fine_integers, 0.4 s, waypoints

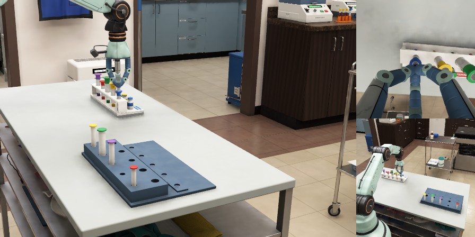R 643 106 122, 2 1 -100, 41 91 2, 0, tips 0 -8 147, 7 2 146, -5 2 147. Base. Camera 16 -1487 540, 46 84 -31, 88 -47 2
64261,10642,12194,6625,30542,226,0,0,-835,14736,673,233,14647,-519,216,14664,0,0,0

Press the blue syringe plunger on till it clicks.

64201,10613,12364,6656,30683,58,0,0,-35,14385,-227,-170,14246,381,-187,14263,0,-11,0
